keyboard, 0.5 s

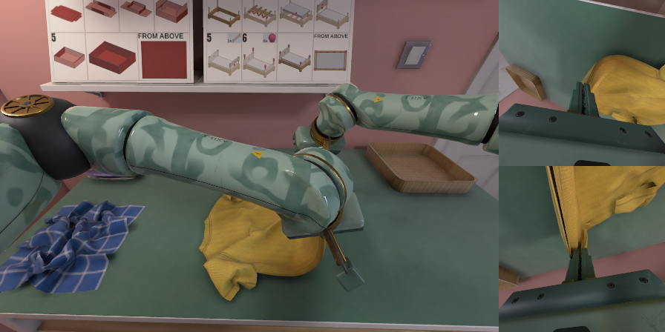R 154 325 484, -13 88 46, -99 -11 -6, 3. L 145 328 246, 39 84 37, -92 37 12, 3. Base. Head 0 36. Camera 478, 0 58 81, 100 0 0

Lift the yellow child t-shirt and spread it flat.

R> d38 f45 w1 k2 e1 l2 x1 L> d38 f45 w1 k3 x1
